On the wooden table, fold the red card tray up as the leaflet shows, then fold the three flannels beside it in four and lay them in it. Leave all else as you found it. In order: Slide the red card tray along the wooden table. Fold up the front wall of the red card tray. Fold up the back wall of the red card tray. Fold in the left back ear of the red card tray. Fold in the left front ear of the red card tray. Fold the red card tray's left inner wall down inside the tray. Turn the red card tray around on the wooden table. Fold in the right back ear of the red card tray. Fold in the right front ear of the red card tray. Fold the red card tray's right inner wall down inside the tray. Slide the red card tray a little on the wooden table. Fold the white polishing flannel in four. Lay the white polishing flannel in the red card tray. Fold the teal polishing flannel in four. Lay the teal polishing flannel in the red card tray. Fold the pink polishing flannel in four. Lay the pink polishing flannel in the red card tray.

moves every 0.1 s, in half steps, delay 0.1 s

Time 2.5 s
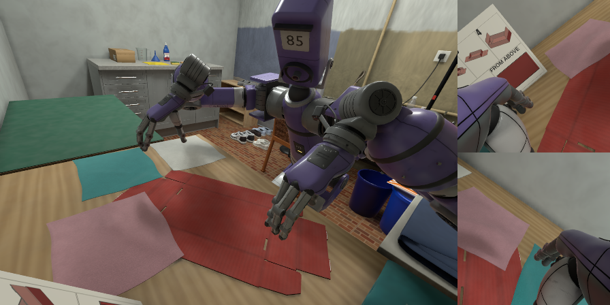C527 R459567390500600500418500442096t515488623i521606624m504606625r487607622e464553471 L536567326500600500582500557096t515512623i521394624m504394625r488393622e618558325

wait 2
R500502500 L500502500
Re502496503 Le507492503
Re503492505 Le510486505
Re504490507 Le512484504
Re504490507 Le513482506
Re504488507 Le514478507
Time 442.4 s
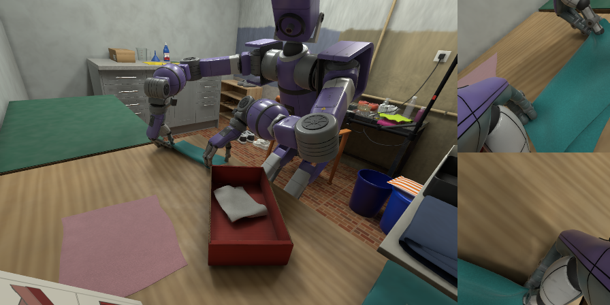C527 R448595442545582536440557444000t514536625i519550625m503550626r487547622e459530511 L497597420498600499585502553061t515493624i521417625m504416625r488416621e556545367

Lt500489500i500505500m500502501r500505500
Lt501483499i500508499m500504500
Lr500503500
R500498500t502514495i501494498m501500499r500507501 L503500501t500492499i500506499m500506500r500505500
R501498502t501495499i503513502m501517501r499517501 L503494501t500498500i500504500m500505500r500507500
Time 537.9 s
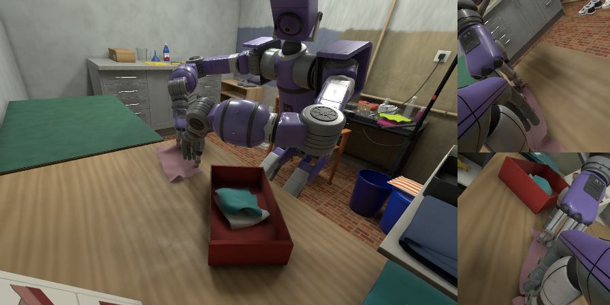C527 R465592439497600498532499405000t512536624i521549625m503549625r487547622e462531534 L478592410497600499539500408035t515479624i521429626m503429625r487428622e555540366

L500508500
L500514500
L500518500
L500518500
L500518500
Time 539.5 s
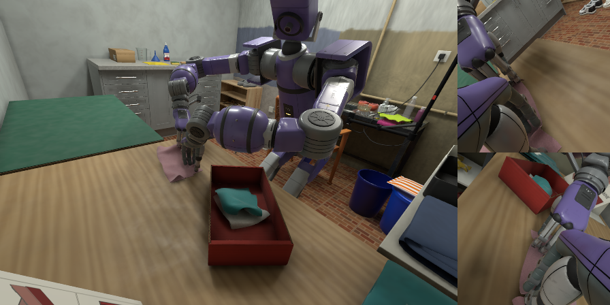C527 R465592439497600498532499405000t512536624i521549625m503549625r487547622e462531534 L477597411497600500539501408028t515475624i521432625m504433625r487433622e556543367

L500506500t500497500i500505500m500504500r500505500
R501500497 L500506500t500496500i500505500m500504500r500505500
L501506502i500505500m500504500r500505500
Lt500496500i500506500m500504500r500506500
R502502499 L500506500t500496500i500506500m500504500r500506500
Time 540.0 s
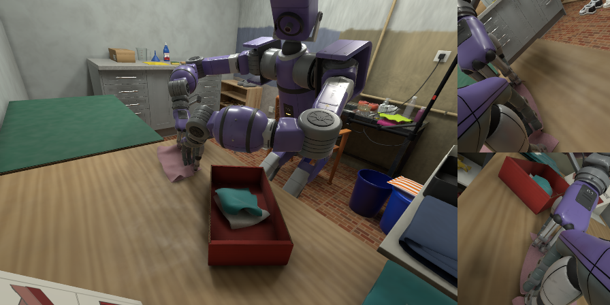C527 R465592439497600498532499405000t512536624i521549625m503549625r487547622e462531534 L477597411497600500539501408017t515471624i521438626m504439625r487441622e555543367

L498506501t500496500i500506499m500504500r500506500
R501502497 Lt500496500i500506499m500504500r500506500
L500506500t500496500i500506500m500504500r500506500
L501506502t500495500m500504500r500505500
R500500500 Lt499495500i500505500m500504500
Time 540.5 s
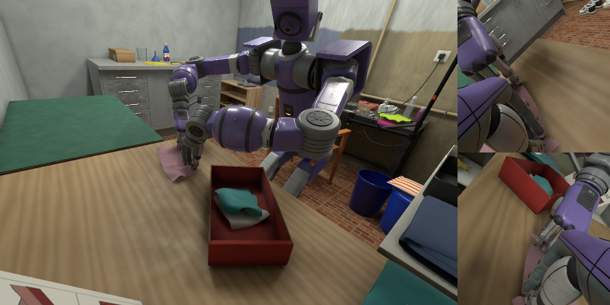C527 R466593438497600498532499405000t512536624i521549625m503549625r487547622e462531533 L477597412497600499539501408006t516466624i521446625m504445625r487450622e555543367

Lt499495500i500506499m500504500
Lt500493499m500504500
Lt500497499m500504500
Lt500493498i499504499m500501499
Lt501487496i499507497m500503498
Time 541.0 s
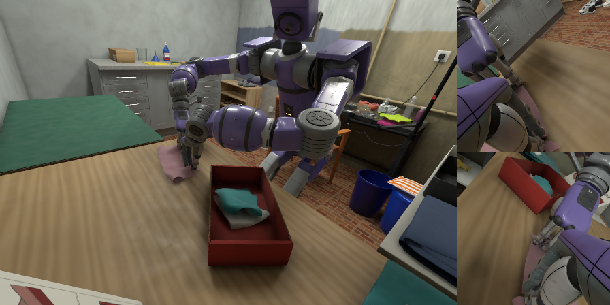C527 R466593438497600498532499405000t512536624i521549625m503549625r487547622e462531533 L477597412497600499539500408000t515464625i522449626m504449626r487453622e555543367

Lt502480493i498511495m500504497
Lt502478492i499511495
Lm500505497
R499502498 L501500497
R498500497 L499494496
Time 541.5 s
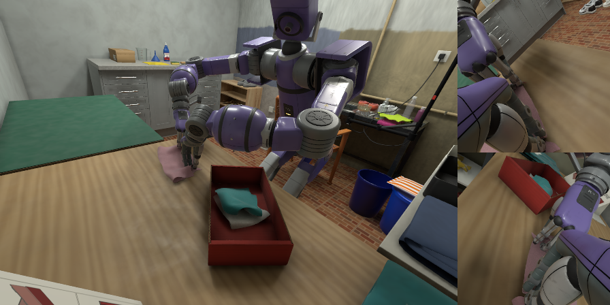C527 R466593438497600498532499405000t512536624i521549625m503549625r487547622e462531533 L477597412497600499539500408000t516464625i523451625m504449625r487453622e555543367

R496500498 L498488497
R496498498 L496482498
R492484495 L491472497
R485470491 L487462494
R481464489 L486456493e486472497
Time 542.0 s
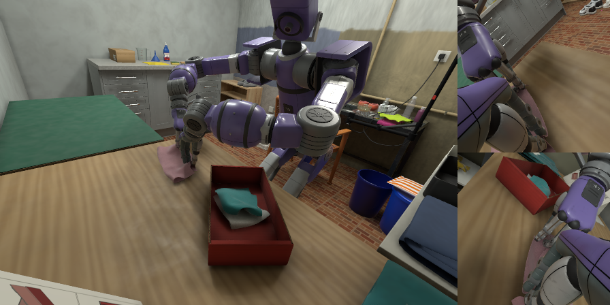C527 R464590437497600498532499405000t512536624i521549625m503549625r487547622e462531533 L475592411497600499539500408000t516463625i523450626m504450625r487453622e554541367

R482466490 L486458493
R488478493 L490474495
hold
L500500500
hold
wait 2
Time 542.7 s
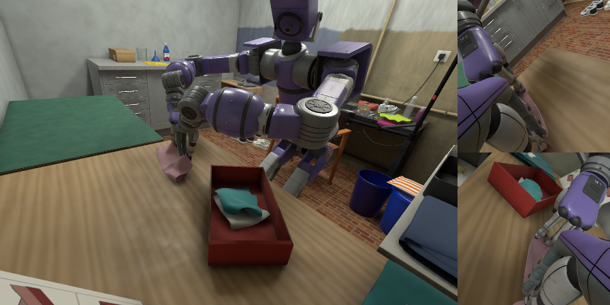C527 R461585435497600498532499405000t512536624i521549625m503549625r487547622e461529531 L473585410497600499539500408000t516463625i523450626m504450625r487453622e551536367

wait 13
R487484494 L488484493
R475468488 L478468488
R471462485 L472462487
R472464487 L473462484
R471462485e494480483 L474462486
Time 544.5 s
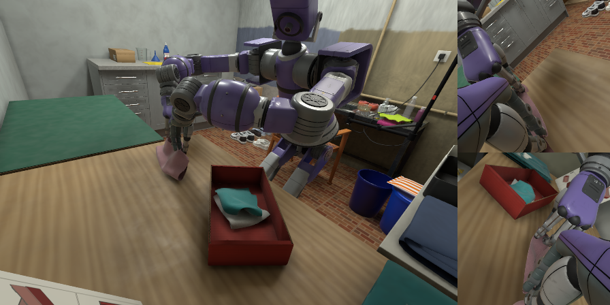C527 R456578433497600498532499405000t512536624i521549625m503549625r487547622e460527529 L468578407497600499539500408000t516463625i523450626m504450625r487453622e548534368

R474462486 L475462488
R478458488 L479458490
R483454492 L485454491
R486450493 L486452493
R486452493 L486452493
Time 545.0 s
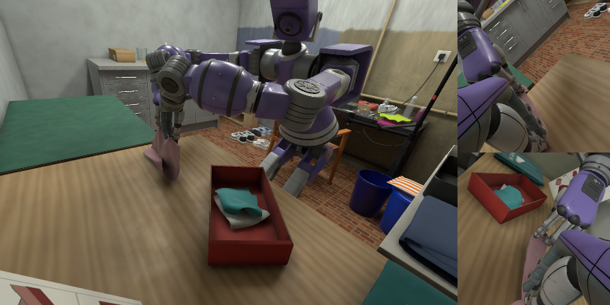C527 R450566430497600498532499405000t512536624i521549625m503549625r487547622e459522524 L463566404497600499539500408000t516463625i523450626m504450625r487453622e542528371

R485452491 L487450494e484466508
R486454493 L487454494e488466508
R492472495 L492472495
hold
R500500500 L500500500
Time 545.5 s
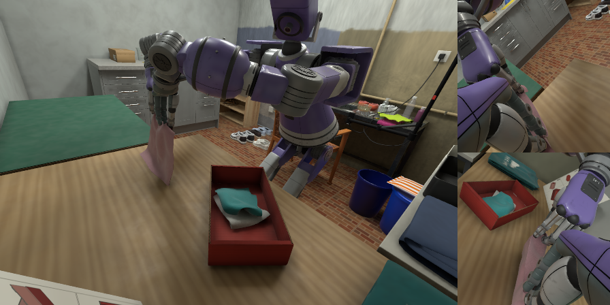C527 R447556428497600498532499405000t512536624i521549625m503549625r487547622e458518521 L460556403497600499539500408000t516463625i523450626m504450625r487453622e539520373

hold
hold
R500500500
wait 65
R510494508507498488500 L511494510507500488500
R521488517512498478500 L523488516512500478500
R525484520514498474500 L526486519514498474500
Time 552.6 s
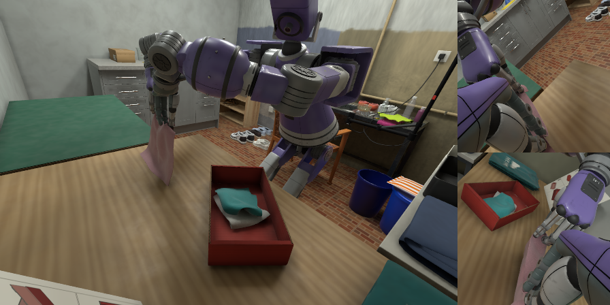C527 R448556429500600500533500406000t512536624i521549625m503549625r487547622e458518520 L461556404501600501539501408000t516463625i523450626m504450625r487453622e538520374

R525486520514498474500e499490491 L528486520514498474500
R525486517514498474500 L528486520514498474500
R525486517514498474500 L526488519514498474500
R526488519514498474500 L528488520514498474500
R525488520514498474500 L528488520514498474500
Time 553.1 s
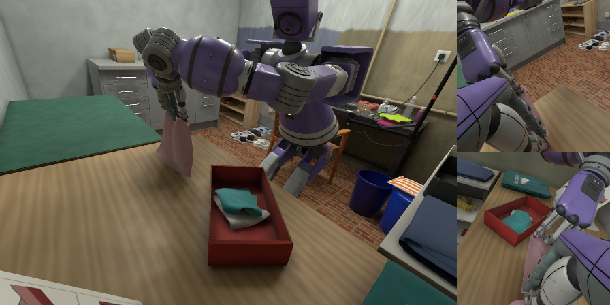C527 R456551435524596513535504407000t512537624i521549625m503549625r487547622e458517518 L469552410524596515541503409000t516463625i523450626m504450625r487453622e536520376

R526488521514498474500 L528488520514500474500
R525488520514500474500 L528488520514500474500
R525488520514498474500 L528488520514498474500
R526488519516498473500 L528488520514498474500
R526490519517498475500 L528490520514498474500e503508498
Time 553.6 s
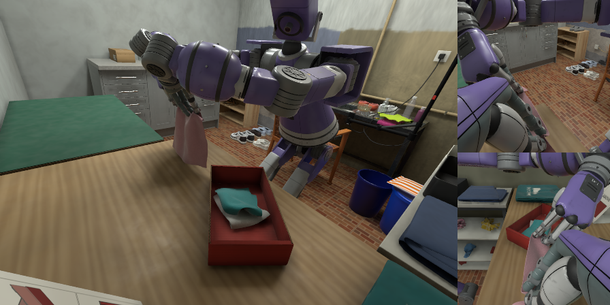C527 R464548441546585526538507408000t512537624i521549625m503549625r487547622e457518516 L478548416546584527544505410000t516463625i523450626m504450625r487453622e535522377

R524492518514498477500 L525490520512498475500
R514494510507500486500 L517492511509500485500
hold
hold
hold
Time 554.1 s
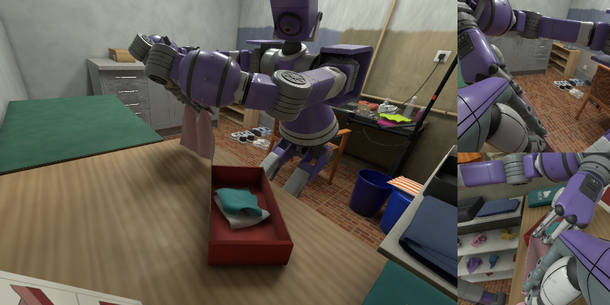C527 R469545444559573534540510409000t512537624i521549625m503549625r487547622e457519516 L483545420559573535545506411000t516463625i523450626m504450625r487453622e536524377

hold
hold
hold
hold
hold
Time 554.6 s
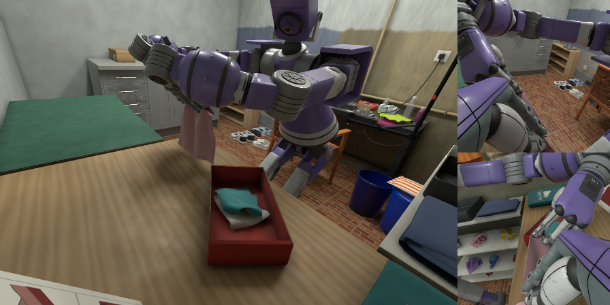C527 R469545444559573534540510409000t512537624i521549625m503549625r487547622e457519516 L483545420559573535545506411000t516463625i523450626m504450625r487453622e535524377

hold
hold
hold
hold
hold
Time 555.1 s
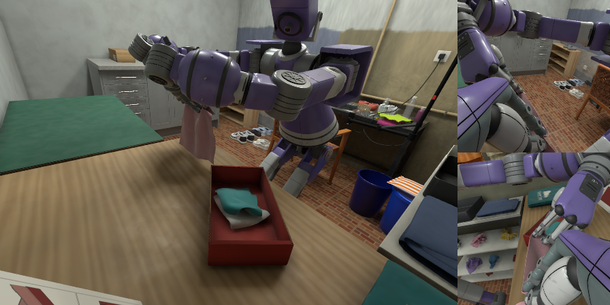C527 R469545444559573534540510409000t512537624i521549625m503549625r487547622e457519516 L483545420559573535545506411000t516463625i523450626m504450625r487453622e535524377

hold
hold
hold
hold
hold
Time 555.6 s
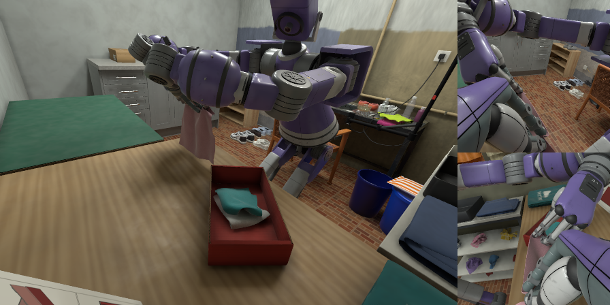C527 R469545444559573534540510409000t512537624i521549625m503549625r487547622e457519516 L483545420559573535545506411000t516463625i523450626m504450625r487453622e535524377

hold
hold
hold
hold
R483498489494498509500e499488491 L483498489494500509500
R467496479489498519500e498480482 L465496480489500519500
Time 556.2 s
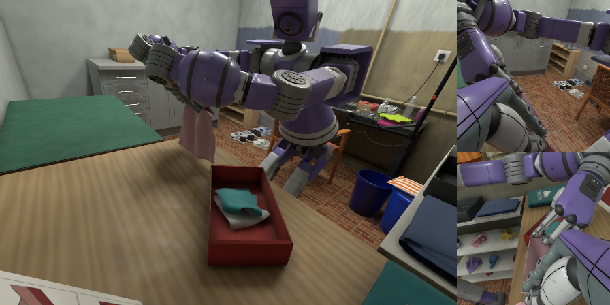C527 R469545444559573534540510409000t512537624i521549625m503549625r487547622e457519516 L483545420559573535545506411000t516463625i523450626m504450625r487453622e535524377

R460492476488500522500 L459494474486500523500
R460494476488502522500 L460496476486500523500
R462494475486500523500 L460494476486500523500
R462496475486500523500 L460494476486500523500
R460496476486500523500 L462494475486500523500
